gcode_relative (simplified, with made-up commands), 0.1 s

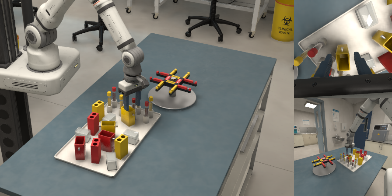R 539 -196 110, 0 0 -100, -58 -81 0, 49. Base. Camera 921 -1674 1093, -18 83 -53, 97 23 3

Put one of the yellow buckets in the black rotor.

G91 G1 X-3.3 Y3.2 Z-5.4
